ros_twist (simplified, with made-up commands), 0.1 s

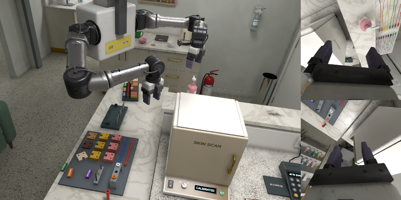R 490 -190 507, 0 0 -100, 15 99 0, 54. L 485 209 560, 0 0 -100, 0 100 0, 94. Base. Camera 1034 -961 1134, -48 68 -56, 78 62 7

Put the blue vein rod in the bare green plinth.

right_twist: {linear: {x: -0.108, y: 0.013, z: -0.207}, angular: {x: 0.00, y: 0.00, z: -0.40}}
right_gripper: {position: 0.028}
left_twist: {linear: {x: 0.000, y: 0.000, z: 0.000}, angular: {x: 0.00, y: 0.00, z: 0.00}}
left_gripper: {position: 0.094}
cmd_vel: {linear: {x: 0.000, y: 0.000}, angular: {z: 0.00}}
